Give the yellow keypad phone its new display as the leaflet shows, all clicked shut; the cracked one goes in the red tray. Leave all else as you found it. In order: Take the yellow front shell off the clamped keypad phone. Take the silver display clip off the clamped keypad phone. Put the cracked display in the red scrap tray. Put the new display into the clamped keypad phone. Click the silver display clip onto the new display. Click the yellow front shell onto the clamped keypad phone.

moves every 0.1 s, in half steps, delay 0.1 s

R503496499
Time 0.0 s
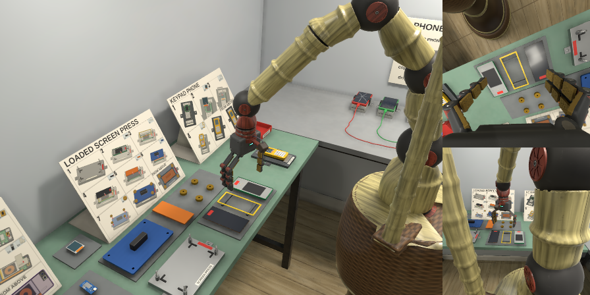C532 R519689498500600500424500435132e595549484

B500502499
B499508495
B499516489
R501498498 B498525483
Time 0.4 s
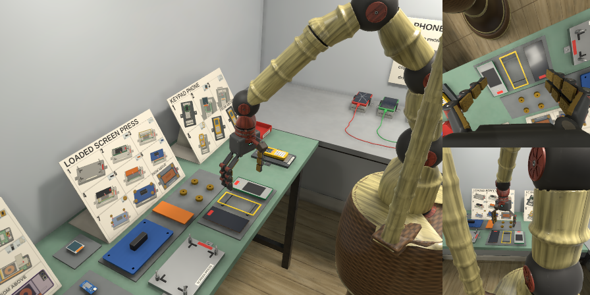C532 R518689498499600500424499436132e594549483

B498533479
B498540474
B498545470
B497550467
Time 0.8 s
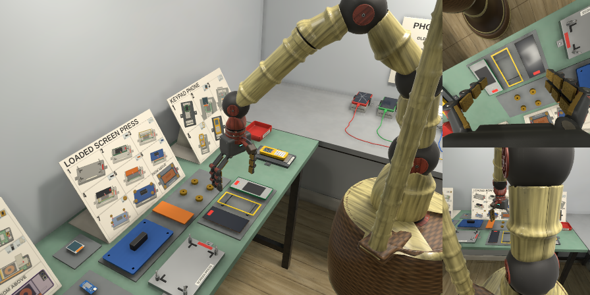C532 R509689497500600500420500441132e586549478

B497554465
B498557463
B498558462
B497558462
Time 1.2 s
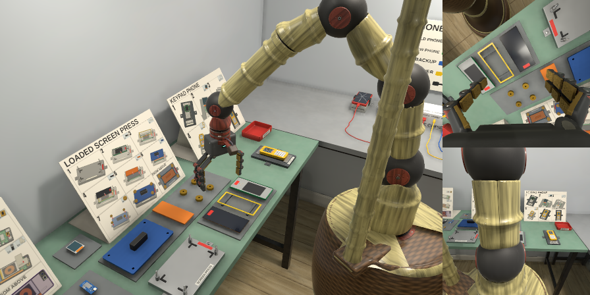C532 R499689496500600500415500448132e572549470

B497557463
B497554465
B498549468
B498543472
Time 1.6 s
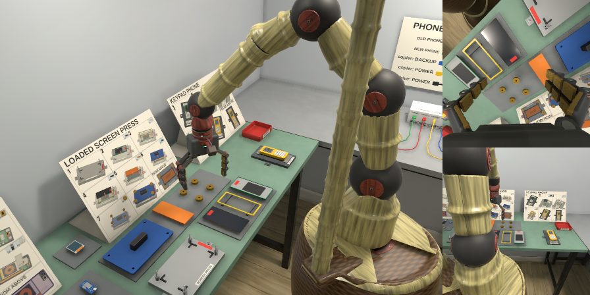C532 R484689496500600500409500458132e556549463

B498537476
B498530480
B498522486
B499514491
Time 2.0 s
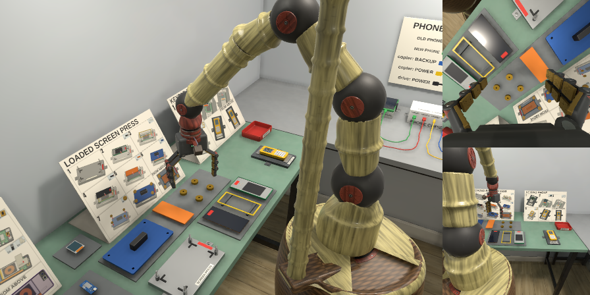C532 R476689498500600500407500464132e545549459

hold
hold
hold
hold
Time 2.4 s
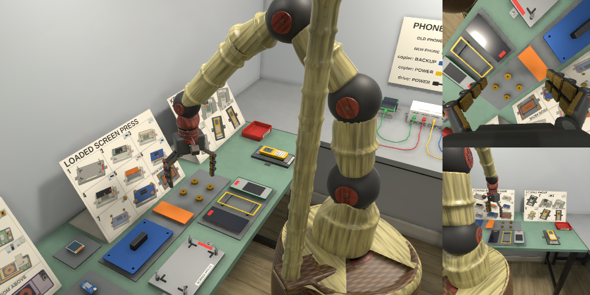C532 R475689498500600500406500465132e542549458

hold
R515500513500496500500
R536502534500492500500
R558504556500488500500
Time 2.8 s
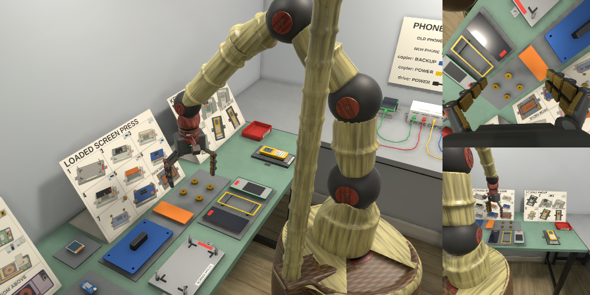C532 R476690499500600500407500463132e542549458

R570506570500486500500
R577508576500482500500
R578508579502482501500
R580508581502482501500
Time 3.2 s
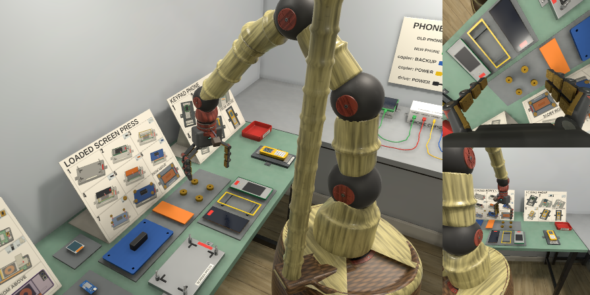C532 R490692514499600499412499453132e547549464

R580508581503482499500
R580510581503482499500
R580508581503482499500
R581508582503482499500
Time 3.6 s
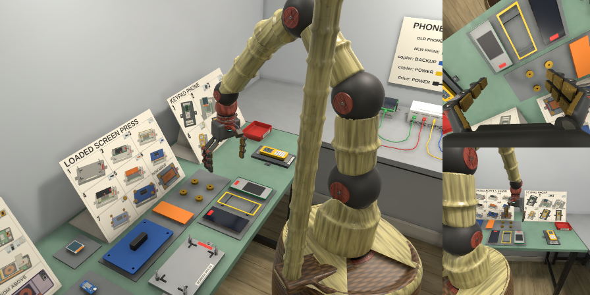C532 R505694531499600499418499442132e552550472

R581508582501480498500
R580510581501480498500
R579508583503482499500
R580510581503482499500
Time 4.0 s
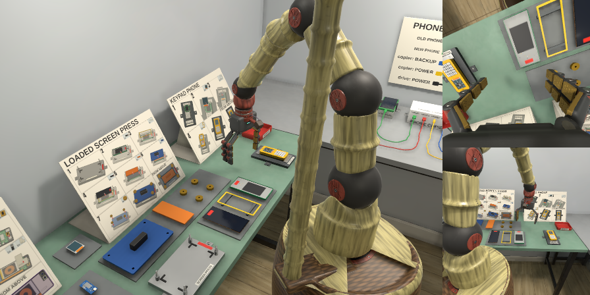C532 R521696547499600499427498432132e557553481

R580508581503482499500
R580510581503482499500
R581510584503482499500
R581510582503482499500
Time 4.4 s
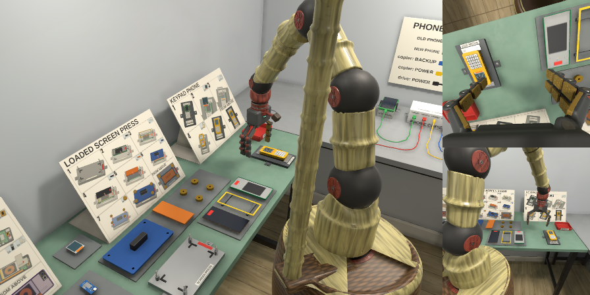C532 R536699564499600499436499423132e563557491

R578508581503482499500
R565506566503484499500
R551504551503488497500
R534502533503494497500
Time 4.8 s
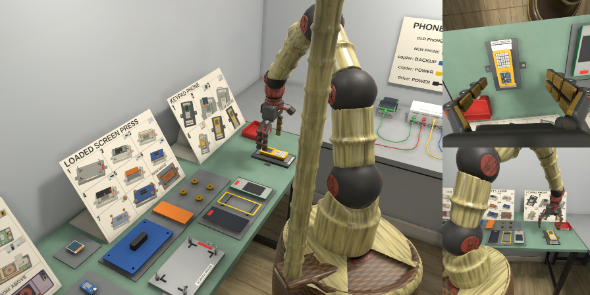C532 R551701579499600499446499416132e569562501

R519498520503496499500
R508498507
R503496503
hold
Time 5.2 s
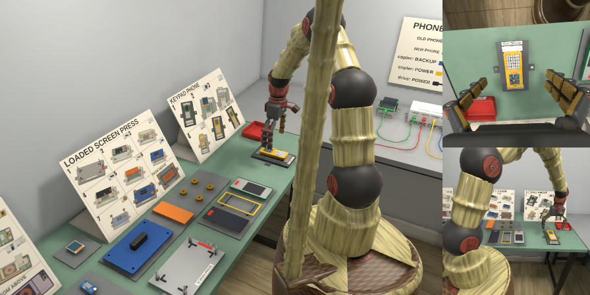C532 R554701583500600500448500414132e571564504

hold
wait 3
R501494496
hold
hold
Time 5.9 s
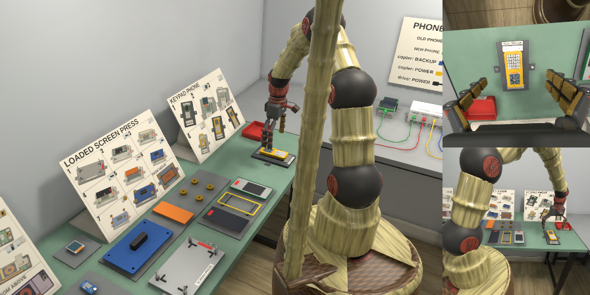C532 R554701583500600500448500414132e571564504

hold
R504516501500498500460
R505536506500496500460
R505552504500496500460
R503550503
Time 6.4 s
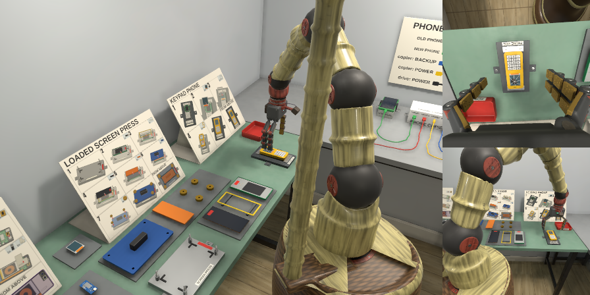C532 R555703584500600500449500414132e571566506

R504536499500498500460
R503518499500498500460
R501504498502500501460
R501498496502500501462
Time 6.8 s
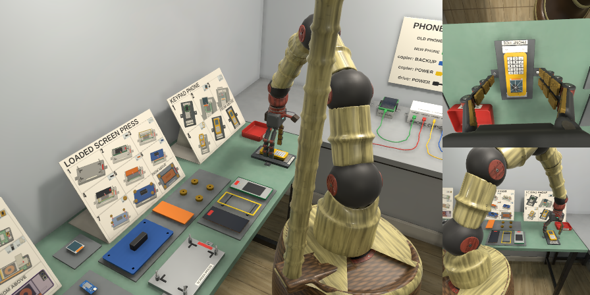C532 R555713585500600499451500413107e570571510

R501496498
R500496500500500500460
R500498500500500500467
hold
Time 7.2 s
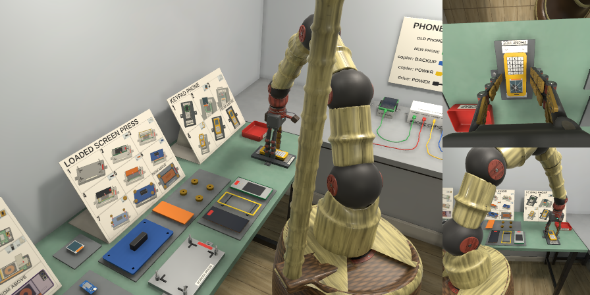C532 R555713585500600500451500413065e570571510

hold
R501496496
hold
hold
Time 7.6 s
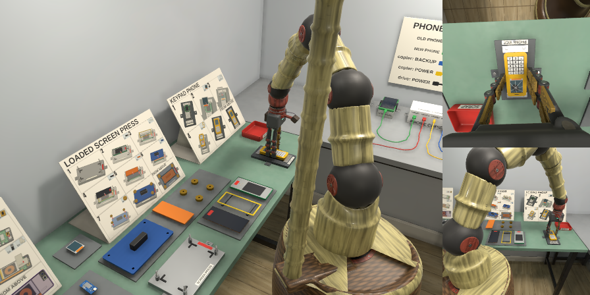C532 R555713585500600500451500413051e570571510

hold
R501488496
R501480496
R501470496
R504470501
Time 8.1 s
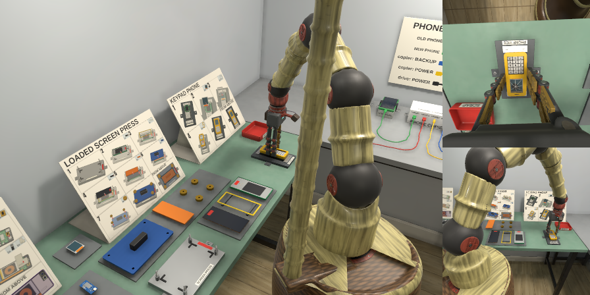C532 R555711585500600500451500413051e570570509

R519474519
R539478537
R558488556
R569494569
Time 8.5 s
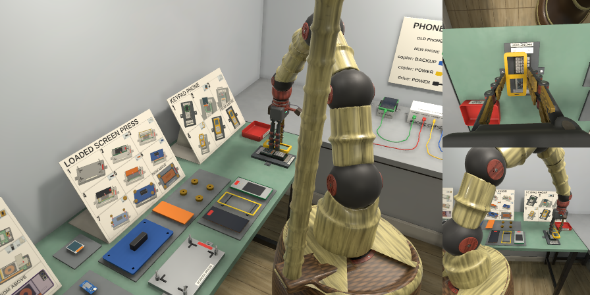C532 R558707588500600500451500413051e572569509

R576504574
R572514571
R556532555
R537548537
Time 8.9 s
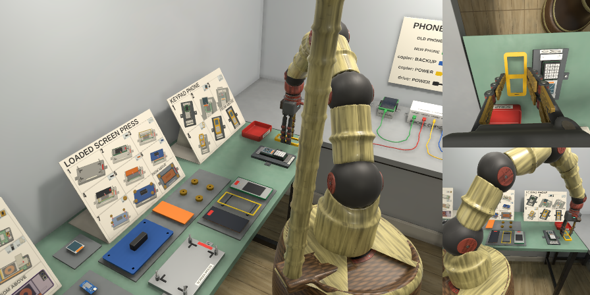C532 R574709604499600499451499413051e579577518

R518546516
R505530504
R499514497
R497506495502500501514
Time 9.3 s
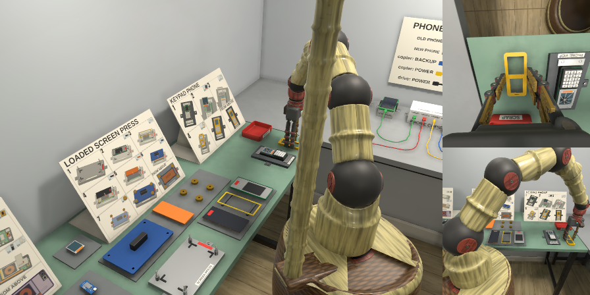C532 R578717608500600500451500413051e582584523

R497502497500500500500
R499498497
hold
hold
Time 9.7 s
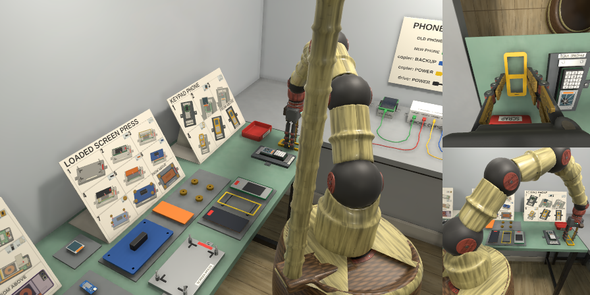C532 R578718608500600500451500413053e582585524

hold
hold
hold
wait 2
R499486497
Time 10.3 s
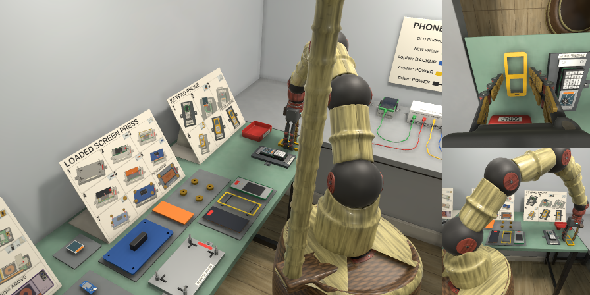C532 R578718608500600500451500413065e582585524

R497472495
R485452487
R467442473500500500489
R437452453
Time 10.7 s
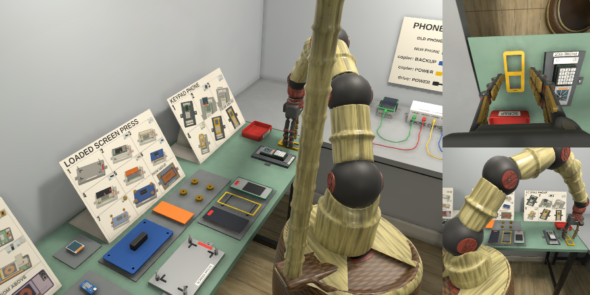C532 R576712607500600500451500413065e581582522

R415472438
R402492430
R406500433
R425512445
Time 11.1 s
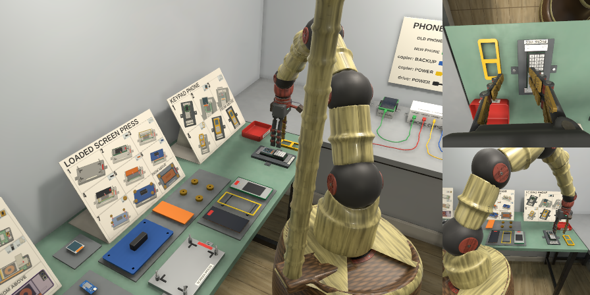C532 R559708595500600500451501413061e574573514

R446522458
R473522479
R492516491
R503508497
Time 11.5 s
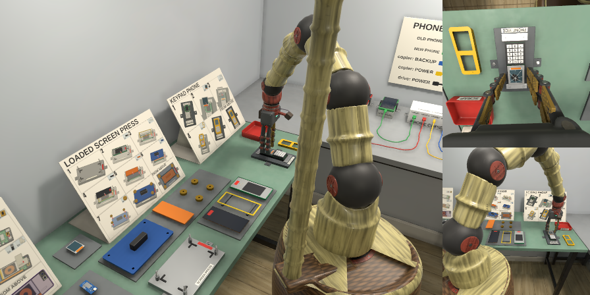C532 R549712588501600500451500413054e567572511

hold
hold
R501496498502500501479
hold
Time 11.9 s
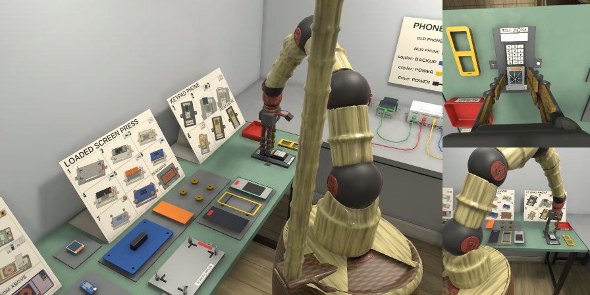C532 R550713588500600500451500413054e567573511

R501498498500500500500
hold
hold
hold
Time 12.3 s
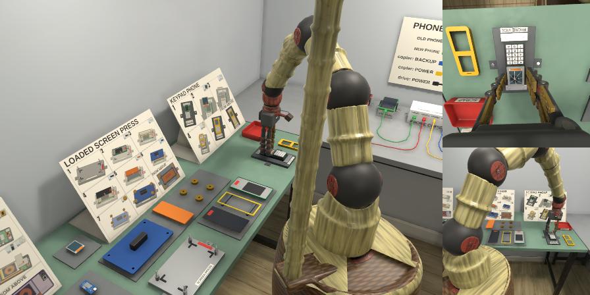C532 R549713588500600500451500413046e567573511

R501496498
hold
hold
hold
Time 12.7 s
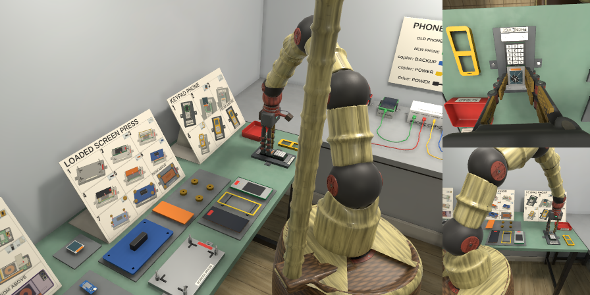C532 R549713588500600500451500413041e567573511

R503490499
R503484499
R501480498
R500478494
R493474477
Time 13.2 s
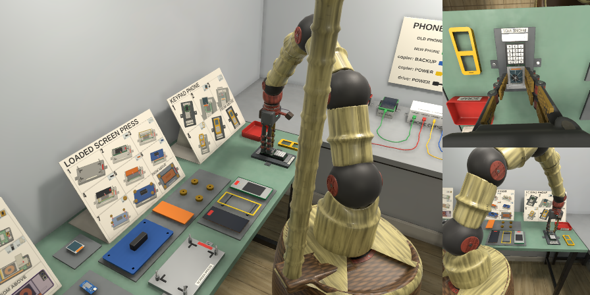C532 R550711588500600500451500413041e568572510

R484476455
R471482430
R462490413
R460502406
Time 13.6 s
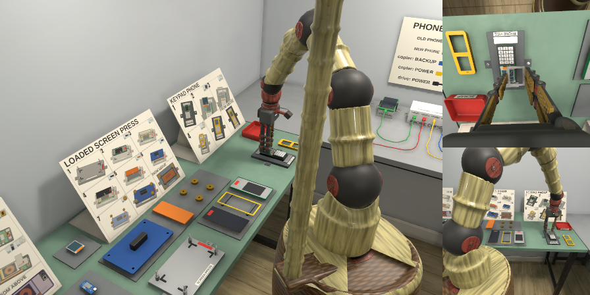C532 R547707582500600500451500413041e566567504

R461516408
R471536430
R483550455
R494546479
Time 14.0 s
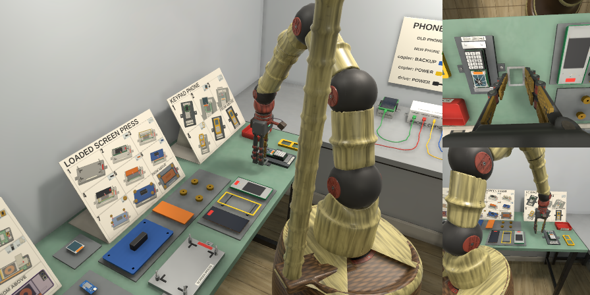C532 R539710563500600501451501413041e562563497

R500532492
R503514499
R503506497500500500513
hold
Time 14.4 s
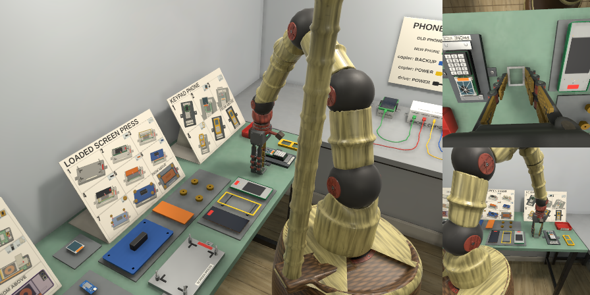C532 R538718560500600500451500413041e561566499

hold
hold
hold
hold
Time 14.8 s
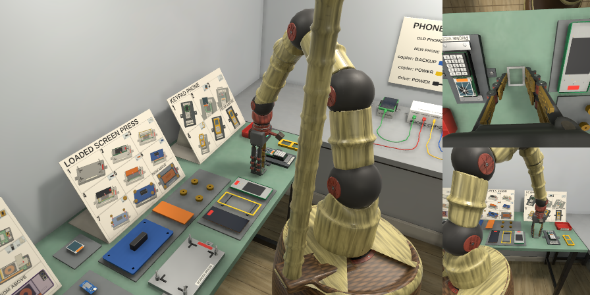C532 R538719560500600500451500413047e560566499

hold
hold
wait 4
R504486499
R506472502
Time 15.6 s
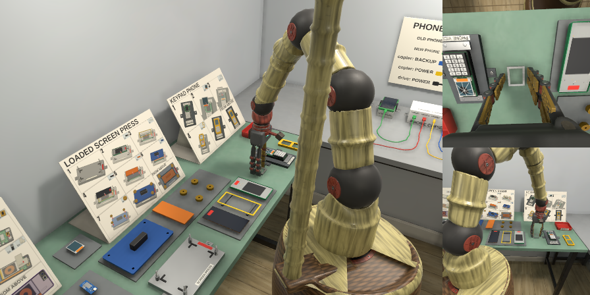C532 R538719560500600500451500413055e560566499

R510450516
R517440533500500500494
R532448564495500494500
R546468588491500487500
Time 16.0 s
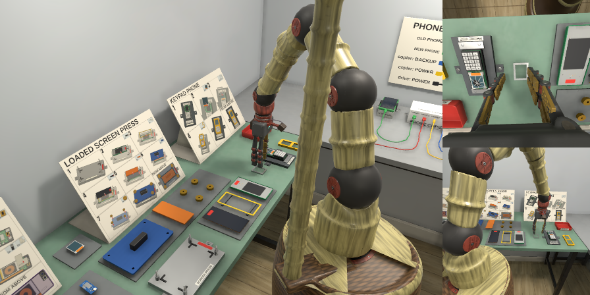C532 R540709565500600500451500413055e563563497

R550488601489500482500
R548498594493500483500
R538506568495500488500
R524510539
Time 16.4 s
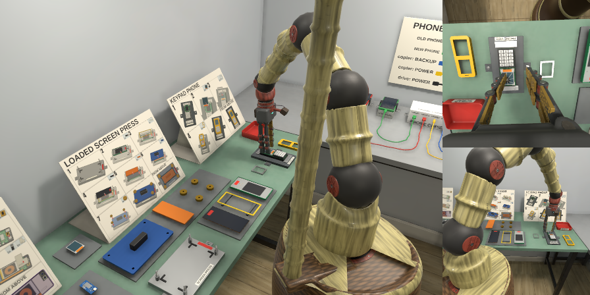C532 R549707584511599493451499413049e564571508

R510510514
R503508503
hold
hold
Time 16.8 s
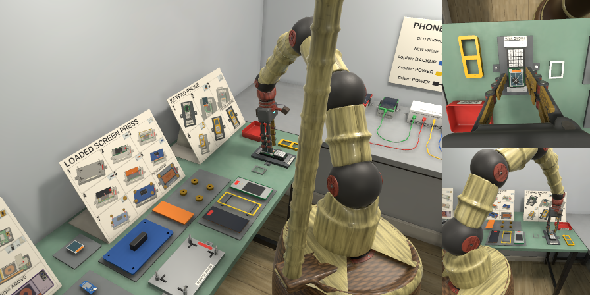C532 R551709587512599492451499413049e564575513

hold
hold
R501506496
R501512496
R501514496
